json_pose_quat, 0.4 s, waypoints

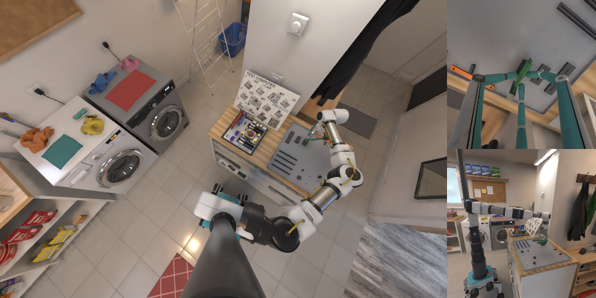R 704 -401 64, 1 1 -100, 20 98 1, 24, tips 0 -18 199, 16 9 199, -15 9 199. Base. Camera 38 11 1063, 33 14 -93, 37 -93 -1
{"arm": {"position": [0.704, -0.401, 0.064], "rotation": [0.004, 0.102, 0.995, 0.003], "gripper": 0.024, "thumb": [0.000, -0.018, 0.199], "index": [0.016, 0.009, 0.199], "middle": [-0.015, 0.009, 0.199]}, "base": [0.000, 0.000, 0.000]}

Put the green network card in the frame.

{"arm": {"gripper": 0.010, "thumb": [0.000, -0.011, 0.199], "index": [0.009, 0.006, 0.199], "middle": [-0.010, 0.006, 0.199]}}
